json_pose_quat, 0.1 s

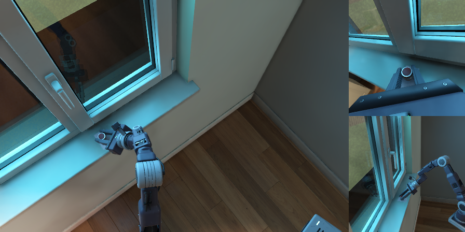R 563 213 28, 32 74 -60, 92 -39 0, 31. Camera 151 -76 1198, 39 -1 -92, -2 -100 0
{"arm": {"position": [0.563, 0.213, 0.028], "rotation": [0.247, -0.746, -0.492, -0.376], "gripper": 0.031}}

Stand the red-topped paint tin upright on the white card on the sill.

{"arm": {"position": [0.563, 0.212, 0.025], "gripper": 0.050}}
